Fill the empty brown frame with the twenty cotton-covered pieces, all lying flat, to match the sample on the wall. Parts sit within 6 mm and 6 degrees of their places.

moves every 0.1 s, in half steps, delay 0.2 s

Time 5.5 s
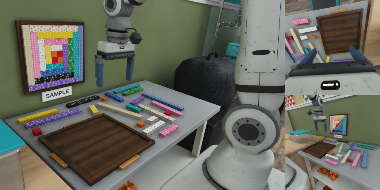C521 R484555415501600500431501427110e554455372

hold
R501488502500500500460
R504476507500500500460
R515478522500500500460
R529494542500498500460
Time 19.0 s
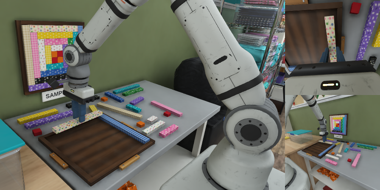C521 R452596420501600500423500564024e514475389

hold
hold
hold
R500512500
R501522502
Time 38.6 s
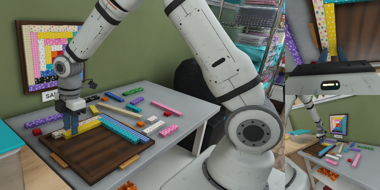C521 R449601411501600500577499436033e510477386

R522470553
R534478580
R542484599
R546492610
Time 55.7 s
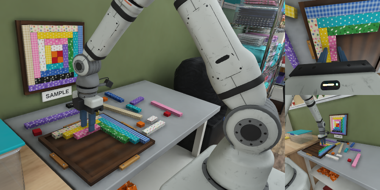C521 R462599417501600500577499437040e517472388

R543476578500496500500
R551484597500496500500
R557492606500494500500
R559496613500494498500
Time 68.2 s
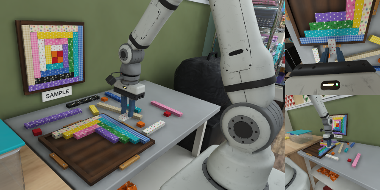C521 R490592428501600500421501561024e535463389

R421518442
R438522456
R461520472500502502500
R479514483
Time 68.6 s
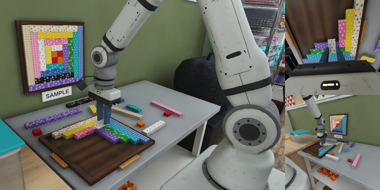C521 R472594415501600500422500563024e525466385

R491506494500502500500
R497502497
hold
hold
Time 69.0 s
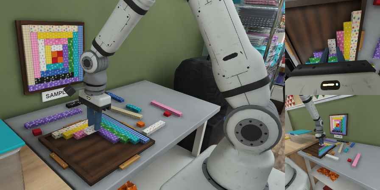C521 R468597412501600500423500564024e523468385

hold
R500512500
R500524500
R500526502
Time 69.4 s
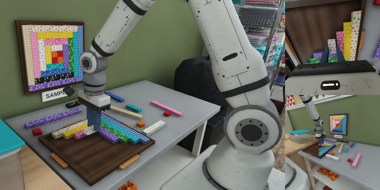C521 R468598411501600500423500564024e522468385

R501518506
R499508512
R499504514
R498500510
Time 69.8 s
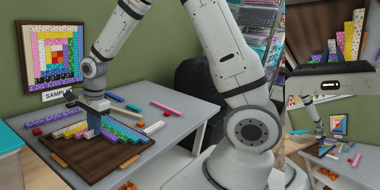C521 R468602413501600500423500564024e520470387

hold
R500500502500500500500
hold
hold
R500500502500500500510
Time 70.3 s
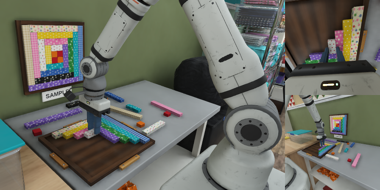C521 R468602414501600500423501564024e519470387

R500500502500500500509
hold
hold
hold
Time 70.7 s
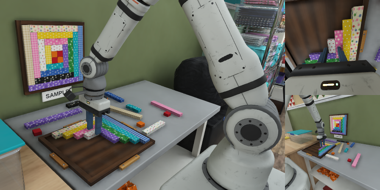C521 R468602414501600500423501564033e519471387

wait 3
R498486500500500500507
R492472498500502500500
R472464497500504500500
R446470495500506500500
R417478494500508500500
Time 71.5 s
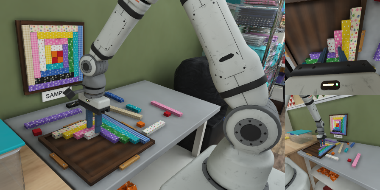C521 R467598414501600500423501564040e521469386

R399486492500510500500
R387496491500510500500
R383506492500510500500
R387514491500510500500
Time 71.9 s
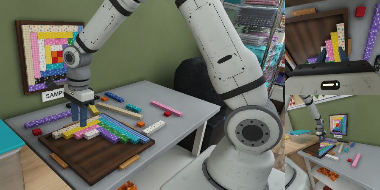C521 R450594413501600500427501569040e512475385

R397520492500510502500
R413524494501508502500
R433526496501508502500
R458522496
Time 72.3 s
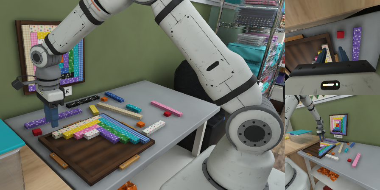C521 R428597411501600500432501574040e498487386

R478516499500504502500
R492506500
hold
R500500500
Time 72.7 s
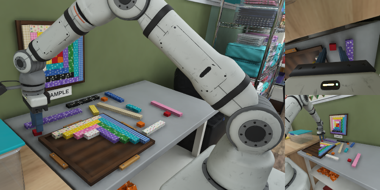C521 R420601411501600500435500576040e494493386

R500500500
hold
R500504500
R500514498
R499518498499500498480
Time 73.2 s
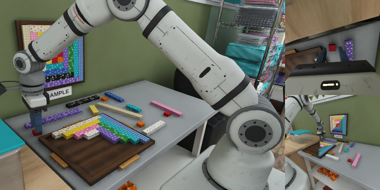C521 R419602411500600500435500576040e494493386

R499512498
R498504500500500500500
hold
hold
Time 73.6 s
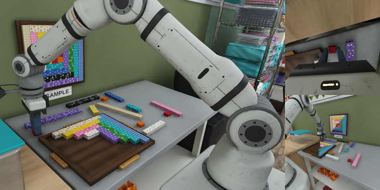C521 R419604410501600500435501576024e493495386

hold
R500498500500500500495
hold
hold
R502500500
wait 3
R502484499
R509470498500498500500
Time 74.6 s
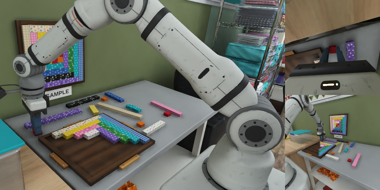C521 R419604410501600500435501576024e493494386

R533458498500496500500
R562460498500494500500
R593462498500492500500
R614470497500490500500
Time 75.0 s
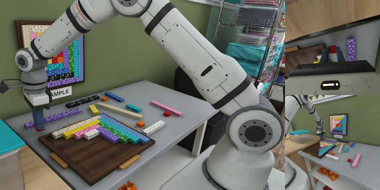C521 R425597410501600500433500575024e499487385

R627480495500490500500
R631488494500490498500
R627498495500490498500
R616506495500490498500
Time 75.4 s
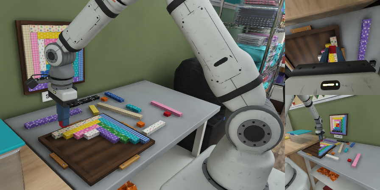C521 R450593409500600500428500570024e515473383

R597514497499490498500
R575518497499492498500
R548518499500494500500
R527512498
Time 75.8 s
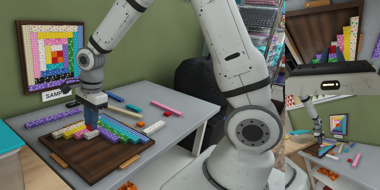C521 R470595408501600500424501565024e525466383

R513506499
hold
hold
hold
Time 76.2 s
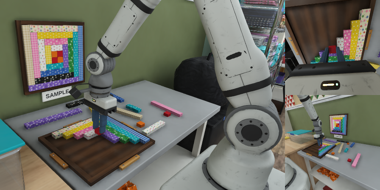C521 R473597408500600500423500564024e526466383

R499512498
R497524497
R498528501
R499520506
R499508512500500500500
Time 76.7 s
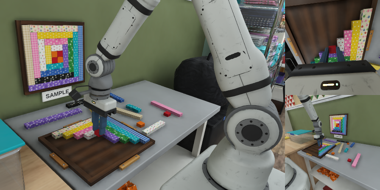C521 R473601408501600500423500564024e523467384

R499502514
hold
hold
hold
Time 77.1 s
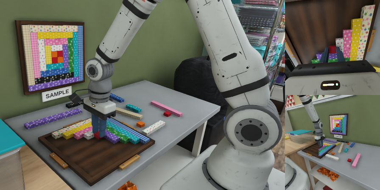C521 R473602410501600500423501564024e522468385

R500500502500500500510
R500500502500500500509
hold
hold
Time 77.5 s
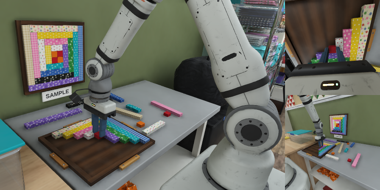C521 R473602410501600500423501564034e522468385

hold
hold
R500486502
R500472510
R496466534500498500500
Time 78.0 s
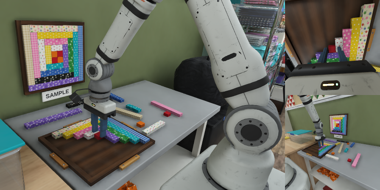C521 R473601410501600500423501564033e523468385

R493472562
R490480594500496500500
R489484615
R487492631500496500500
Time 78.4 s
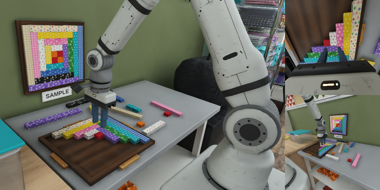C521 R471595425500600500422501562033e525468389

R484496636
R485500638502496499500
R485500638
R486502636502496500500
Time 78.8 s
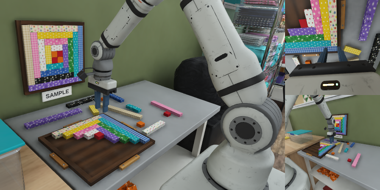C521 R468594448501600499421501561033e522475402

R484508636
R486514628502496500500
R488522618
R489526598502496500500
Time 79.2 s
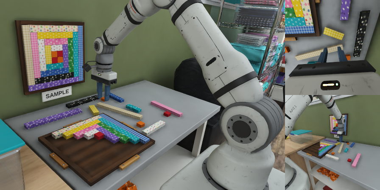C521 R465596478501600500419501559033e518487417

R492526576
R493522548
R496514526
R498508510
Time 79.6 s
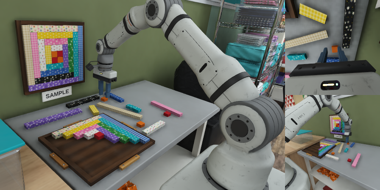C521 R464600492501600500418501558033e516500427

hold
R500500500
hold
hold
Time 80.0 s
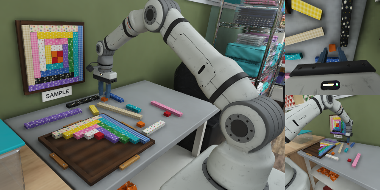C521 R464601493501600500418500558033e516501428

R500510498
R500518498500500500487
R500516498
R500506500
hold
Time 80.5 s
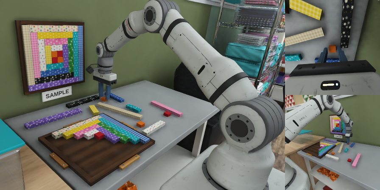C521 R464604493501600500418501558033e515502429

hold
hold
hold
hold
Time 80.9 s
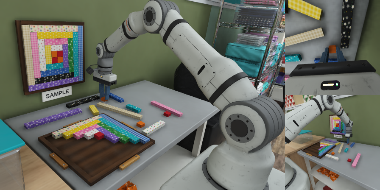C521 R464604493501600500418501558024e515502429

R500500500500498500495
hold
R500500500500500500500
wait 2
R500484498
R500470490
R502460467
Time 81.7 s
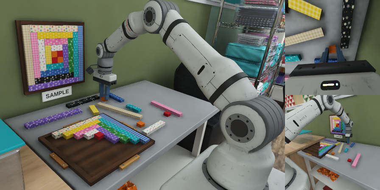C521 R464604493501600500418501557024e515502428

R504464441500502500500
R506468413
R507474393498504500500
R508482381
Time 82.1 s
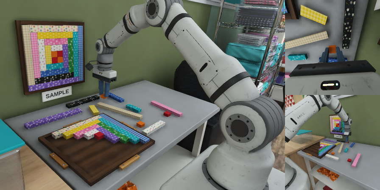C521 R464597485501600501419500558024e517492421

R508486374498504500500
R508490372
R508488372500502500500
R508490372500502500500
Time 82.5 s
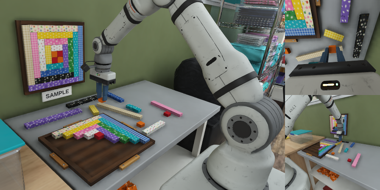C521 R465594461501600500420500560024e520479407

R508490372498504500500
R508492372498504500500
R508498374
R508506381498502500500
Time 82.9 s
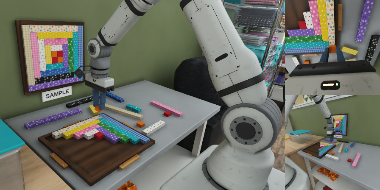C521 R467592435501600501421500561024e524470393

R508514391498504500500
R507520411
R505522429
R502520455
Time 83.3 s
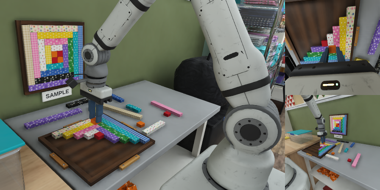C521 R469593412501600500422500563024e525466383

R500514473500502500500
R500508490
R501502496
hold
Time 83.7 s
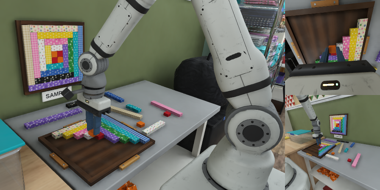C521 R469597404501600500423500564024e524466381

hold
R500512500
R500522500
R500526502
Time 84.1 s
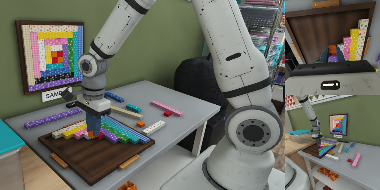C521 R469598403501600500423500564024e523467381

R499518506
R499510512
R499504514
R498500510
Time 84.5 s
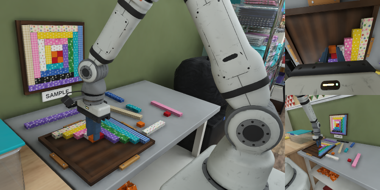C521 R469602405501600500423500564024e520469383

hold
hold
R501500502500500500510
R501500502500500500509
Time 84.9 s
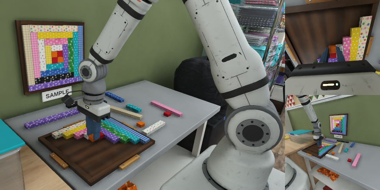C521 R469602405501600500423501564024e520469383

hold
R500500500
hold
hold
R502486500500500500507
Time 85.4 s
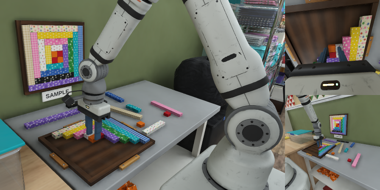C521 R469602406501600500423501564033e520469383

R507472504
R526466519
R546470538
R568478558
R585484568
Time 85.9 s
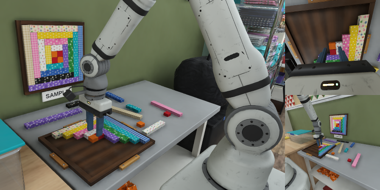C521 R474596409501600500423501564040e526465383

R595494576500502500500
R598504579
R595514576
R586520570
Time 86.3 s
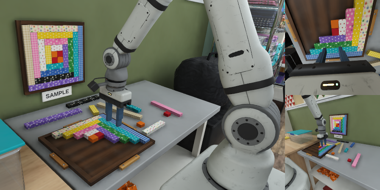C521 R492595424500600499424501564040e536463389

R572524559
R555526546502502499500
R536522529
R521516517
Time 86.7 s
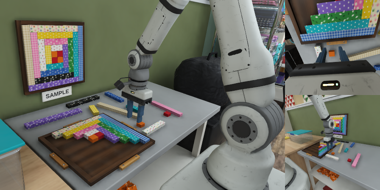C521 R505598435500600499424501564040e541464396

R510508509
R503504503500500500500
hold
hold
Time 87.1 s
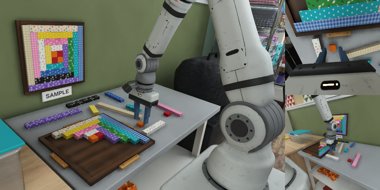C521 R509601438501600500424501565040e541464399

hold
R498510500
R499518498500500500480
R498516500
R500506500
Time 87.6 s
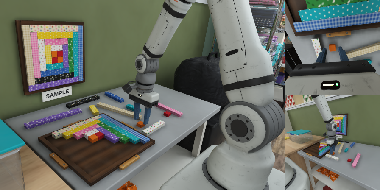C521 R509602438500600500424500565040e540465400

hold
hold
hold
hold
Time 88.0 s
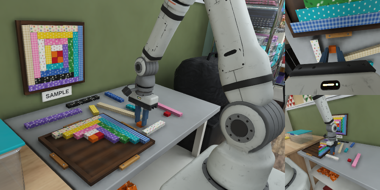C521 R509604438501600500424501565024e539466400

R500500500500500500495
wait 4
R499486498
R496470493
R480460479
R464460461
R446464442
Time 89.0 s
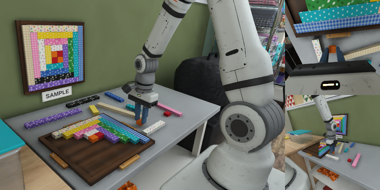C521 R508599436500600500424500565024e541463396

R435470429500498500500
R426478421
R423488418
R426498421
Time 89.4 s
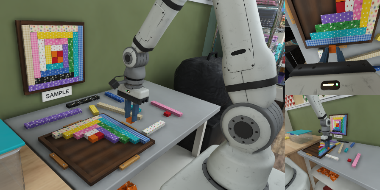C521 R495593423501600501424500565024e539461387

R433506426498498501500
R445514439
R458520453
R472518471
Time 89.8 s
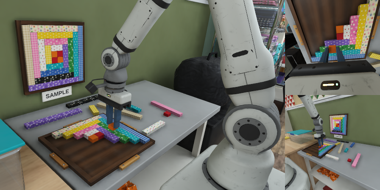C521 R482594409501600500423501564024e533462381

R483512484
R493506494
hold
R500500500
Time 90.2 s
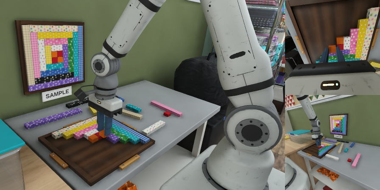C521 R478597404501600500423501564024e529464381

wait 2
R499512498
R499524498
R500528502
R501520506
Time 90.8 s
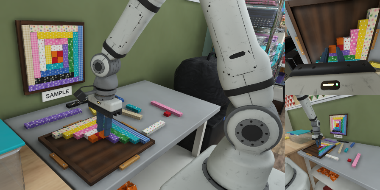C521 R478598404500600500423501564024e527465381

R499510512
R499504514
hold
hold
